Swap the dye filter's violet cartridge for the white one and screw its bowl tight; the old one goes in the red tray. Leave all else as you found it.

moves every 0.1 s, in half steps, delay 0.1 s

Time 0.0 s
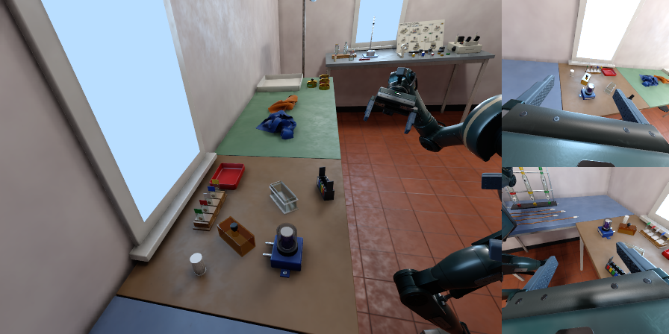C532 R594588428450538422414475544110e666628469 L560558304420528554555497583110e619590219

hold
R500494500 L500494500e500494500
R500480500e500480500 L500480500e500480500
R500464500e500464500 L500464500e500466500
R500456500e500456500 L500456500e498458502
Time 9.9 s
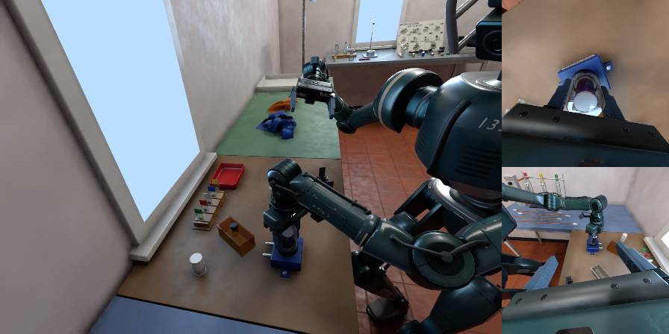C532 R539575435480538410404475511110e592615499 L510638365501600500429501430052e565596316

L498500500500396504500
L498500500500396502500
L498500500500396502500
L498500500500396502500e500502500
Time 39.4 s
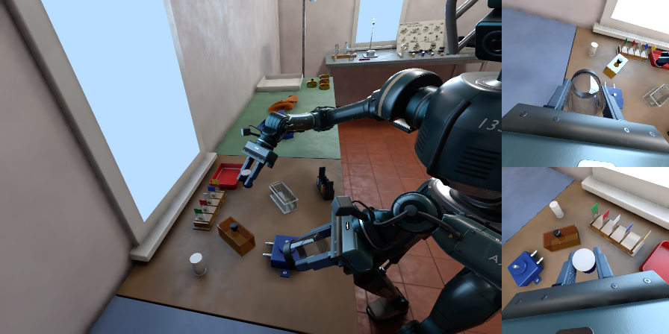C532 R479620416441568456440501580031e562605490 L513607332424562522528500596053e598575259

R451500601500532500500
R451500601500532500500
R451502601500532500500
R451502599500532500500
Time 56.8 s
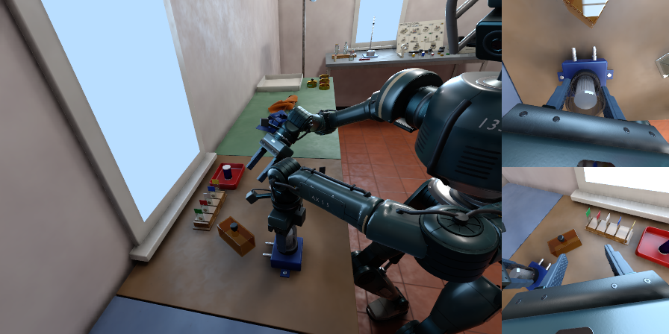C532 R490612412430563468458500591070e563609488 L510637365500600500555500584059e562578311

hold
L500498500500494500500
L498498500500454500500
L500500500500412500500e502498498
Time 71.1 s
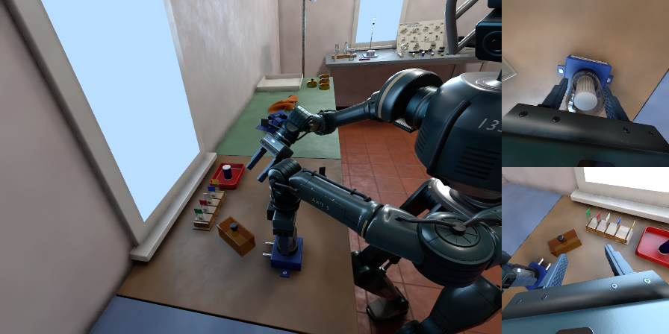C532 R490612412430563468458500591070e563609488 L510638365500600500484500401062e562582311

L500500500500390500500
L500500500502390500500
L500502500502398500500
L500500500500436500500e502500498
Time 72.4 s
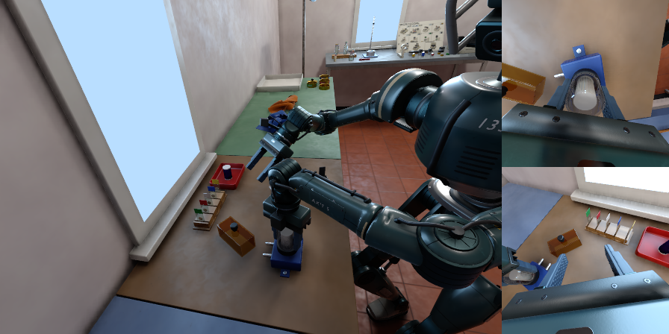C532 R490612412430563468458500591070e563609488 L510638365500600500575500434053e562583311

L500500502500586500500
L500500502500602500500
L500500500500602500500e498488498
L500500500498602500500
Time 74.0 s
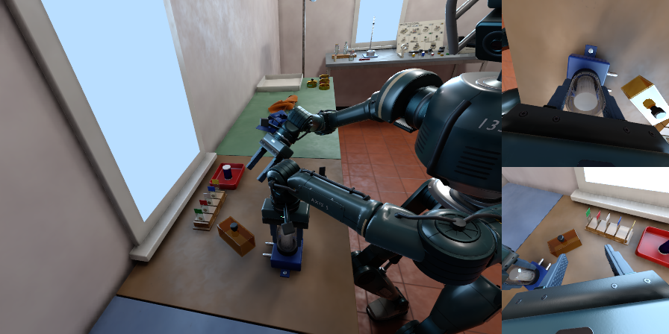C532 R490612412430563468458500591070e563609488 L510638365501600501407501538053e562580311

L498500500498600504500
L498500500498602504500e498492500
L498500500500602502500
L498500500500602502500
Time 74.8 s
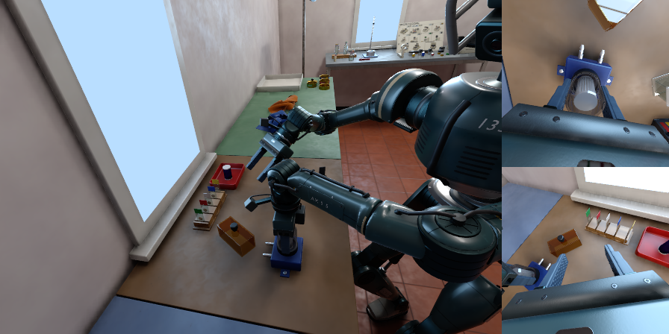C532 R490612412430563468458500591070e563609488 L510638365501600500534500594053e562578311

hold
L500500500
L500500498500494502500
L500500498500458500500
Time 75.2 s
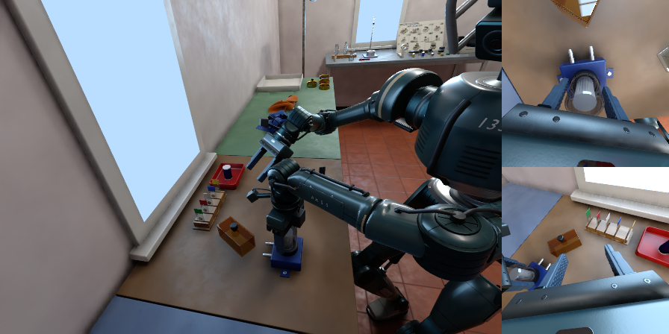C532 R490612412430563468458500591070e563609488 L510638365500600500558500582063e562578311

L500500500500418500500
L500500502502400500500e498498502
L500500500502398500500
L500500498500398500500
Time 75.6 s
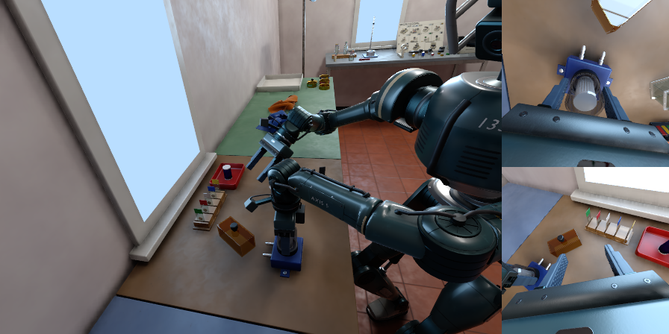C532 R490612412430563468458500591070e563609488 L510638365500600500511500599063e562578311

L500500500500398500500
L500500502500398500500
L500500500502398500500e500498498
L500500500500398500500
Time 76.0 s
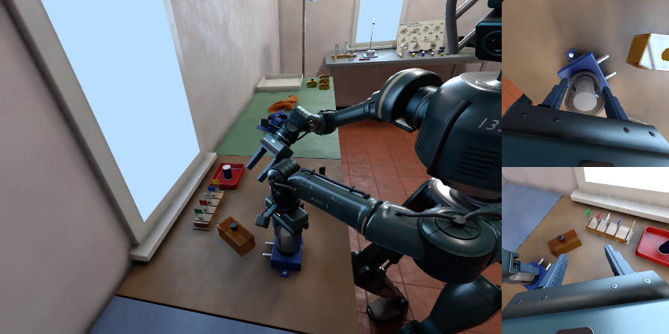C532 R490612412430563468458500591070e563609488 L510638365500600500438500579063e562580311

L500500500500398500500
L500502500502398500500
L500500498500398500500
L500500500500398500500e500496500
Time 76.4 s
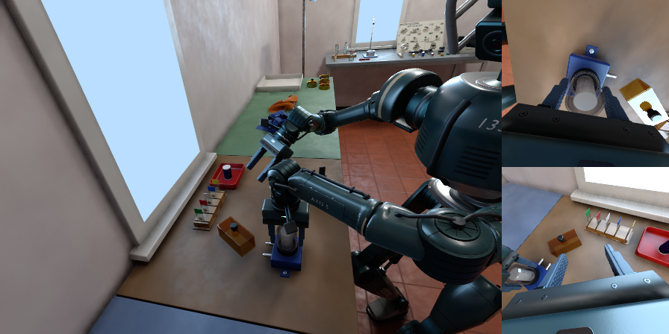C532 R490612412430563468458500591070e563609488 L510638365500600500401500513063e562580311

L500500502500398500500
L500498500500398500500
L500500500502398500500
L500500500502398502500
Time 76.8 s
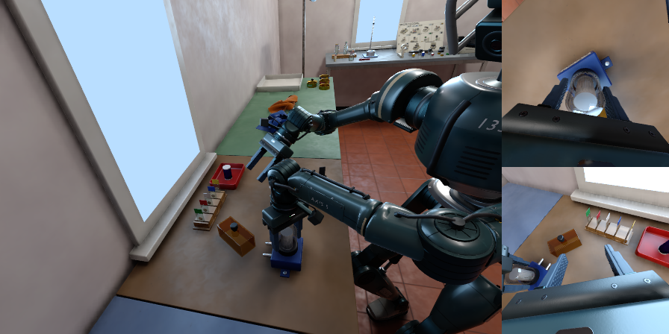C532 R490612412430563468458500591070e563610488 L510638365500600500420500440063e562580311

L500500498500398500500e502504498
L500500500500398500500
L500500502502398500500
L500500500502398500500e500502500
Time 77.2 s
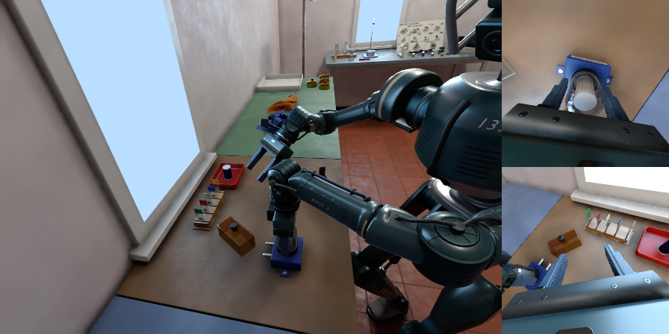C532 R490612412430563468458500591070e563609488 L510638365500600500484500401063e562582311

L500500498500398500500
L500500500500398500500
L500502500500404500500
L500500500500440500500
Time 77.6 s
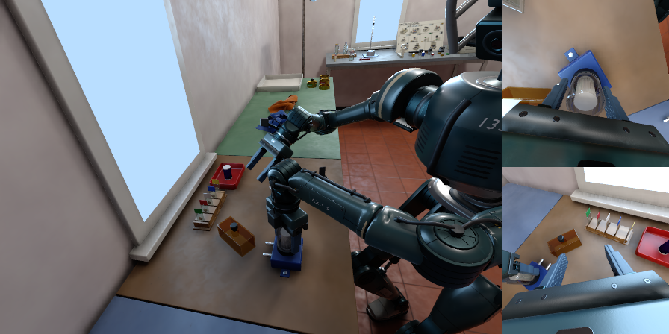C532 R490612412430563468458500591070e563609488 L510638365500600500558500418063e562583311

hold
hold
L500500500500500500478
hold
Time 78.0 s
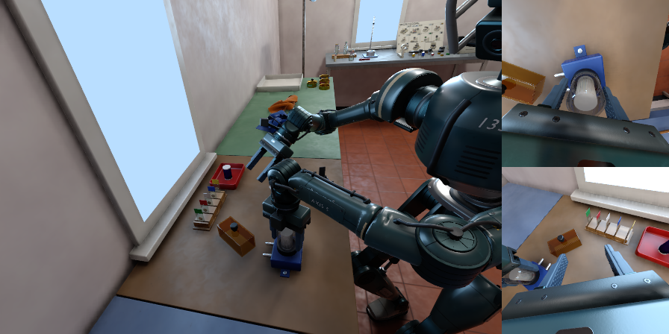C532 R490612412430563468458500591070e563609488 L510638365500600500577500436063e562584312

hold
hold
hold
hold
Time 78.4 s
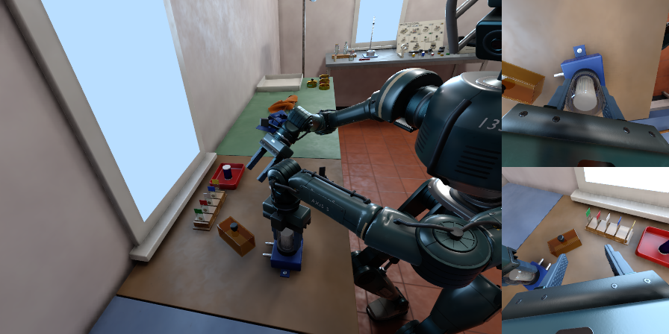C532 R490612412430563468458500591070e563609488 L510638365500600499577499437052e562584312

L500500502500546500500e500494498
L500500502500594500500
L500500502500610500500
L500500502500610500500e498492500
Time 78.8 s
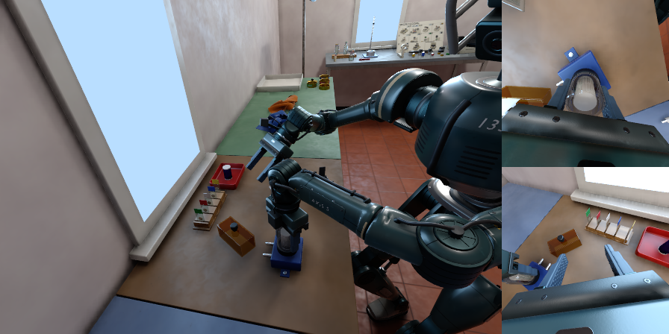C532 R490612412430563468458500591070e563609488 L510638365500600500542500409052e562583311

L500500500500610500500
L500500500500610500500
L500500500498610500500e500490498
L500500500498610500500
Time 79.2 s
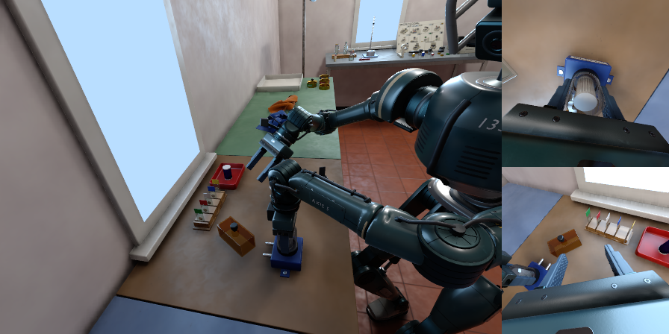C532 R490612412430563468458500591070e563609488 L510638365500600500462500408052e562582311

L500500500498610500500
L500500500498610500500
L500500500498610500500e500490500
L500500500498610500500
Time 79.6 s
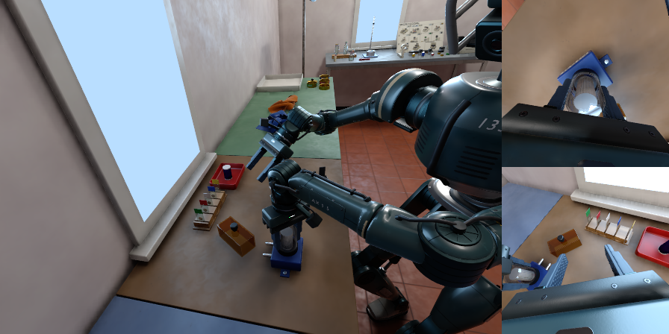C532 R490612412430563468458500591070e563609488 L510638365500600501406501466052e562581311

L500500500498610502500
L498498500498610502500
L498498500498610502500e500492500
L498498500498610502500
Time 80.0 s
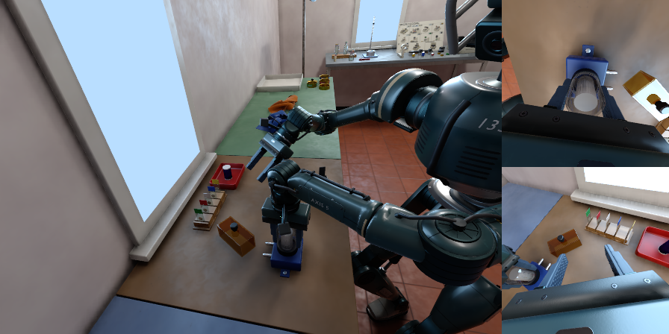C532 R490612412430563468458500591070e563609488 L510638365501600501412501547052e562580311

L498498500498610502500
L498498500498606502500
L498498500498576504500e500492498
L498498500498546504500
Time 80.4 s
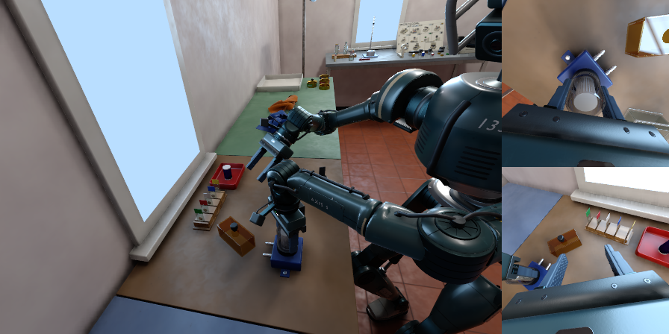C532 R490612412430563468458500591070e563610488 L510638365502600501470500595052e562580311

L498498500498534504500
L498498500500530502500
R500500500 L502500500500494498500
hold
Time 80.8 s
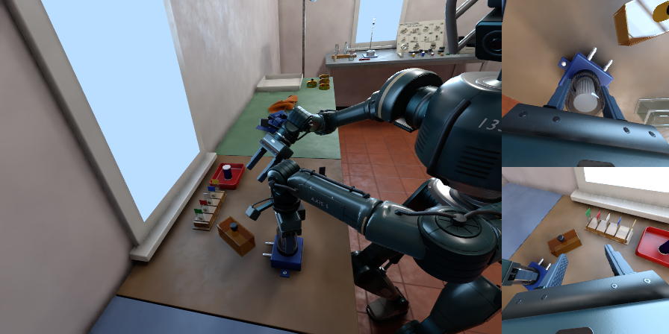C532 R490612412430563468458500591070e563609488 L510638365500600500488500599053e562579311

hold
L502500500500496498500
hold
L504500500500500498500
L504500500500512498500
L504500500500518498500
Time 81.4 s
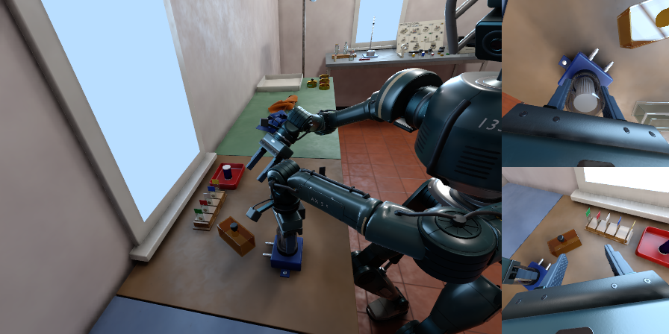C532 R490612412430563468458500591070e563609488 L510638365500600500483500599052e562579311

L504500500500514498500
hold
hold
L500500500500500500500
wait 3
L500500500500500500511
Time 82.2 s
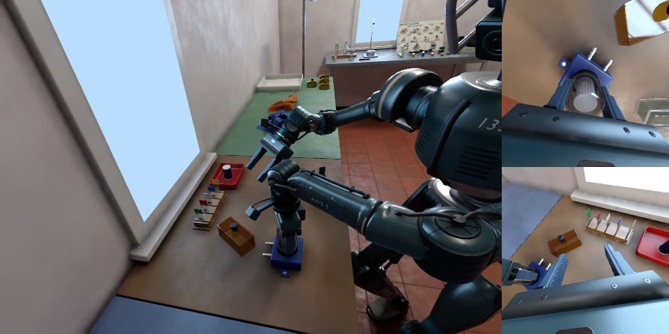C532 R490612412430563468458500591070e563609488 L510638365500600500488500599052e562579311

hold
hold
hold
L500498500500502500513
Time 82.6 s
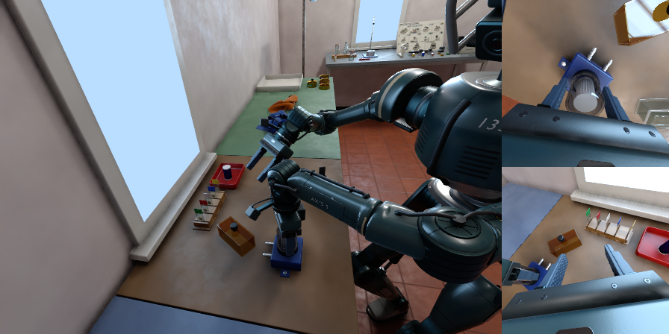C532 R490612412430563468458500591070e563609488 L510638365500600500488500599063e562579311

L502490500500508500500
L504476500500514498500
L502458498500520498500
L500442496500524502500
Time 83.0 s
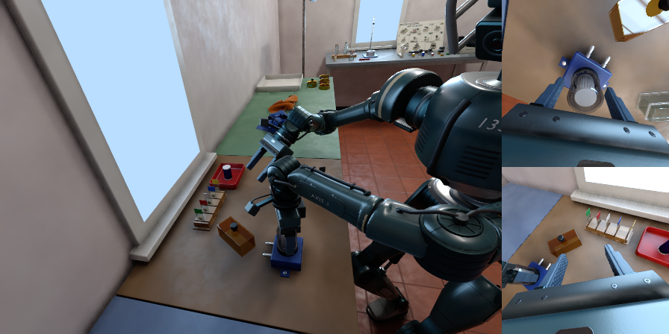C532 R490612412430563468458500591070e563609488 L510634365501600500496500600076e562578311

L502436490500526508500
L504438480502524514500
L504450466504516522500
L505462454504508530500
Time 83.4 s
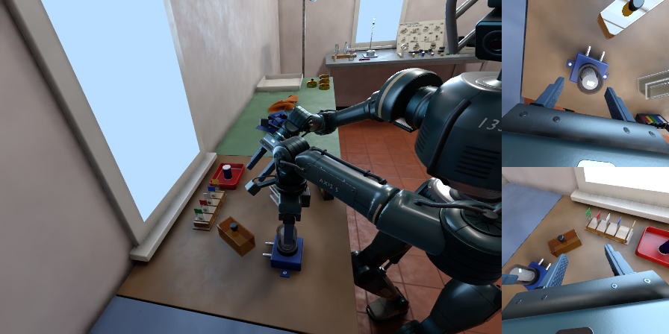C532 R490612412430563467458500591070e563609488 L510621361493600502514499599076e563572306

L505472448506504534500e537488412
L505474446508504536500e543490414
L507476444508502536500
L509478444508502536500
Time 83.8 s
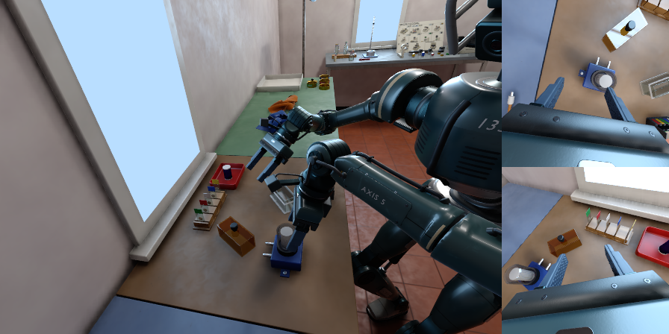C532 R490612412430563467458500591070e563610488 L511614350467594507518499598076e571569287

L507478444508502536500
L507480444508502536500
L507480444508502536500
L509480446508504534500
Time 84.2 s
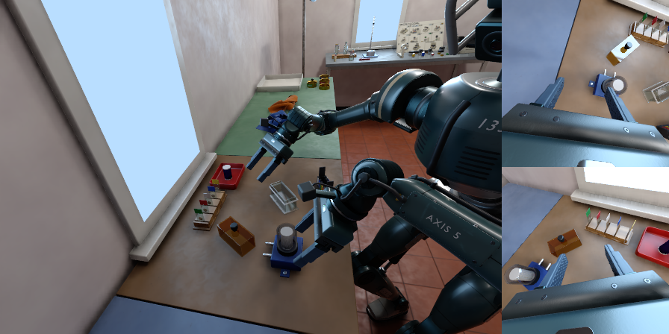C532 R490612412430563467458500591070e563610488 L513610338442581513520498598076e584571270

L509482452506504532500
L506486460506502526500
L504490472504500518500
L502494482502500510500
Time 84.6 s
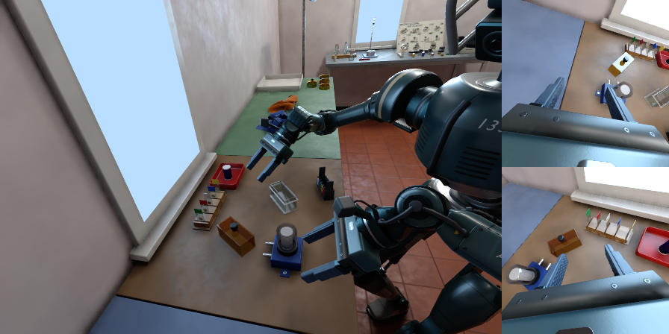C532 R490612412430563467458500591070e563610488 L515606328426565518522498598076e599575259

hold
L500500498500500502500
hold
hold
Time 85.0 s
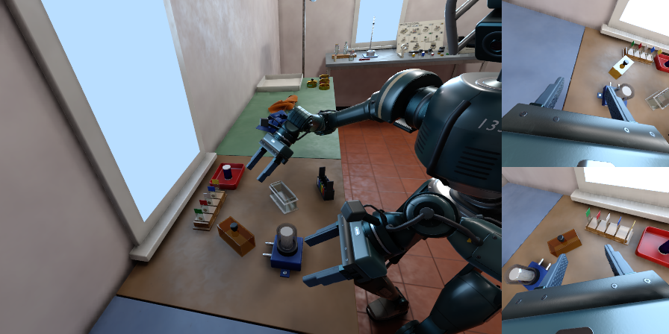C532 R490612412430563468458500591070e563610488 L515605326424563518522499598076e602576257

hold
hold
hold
hold
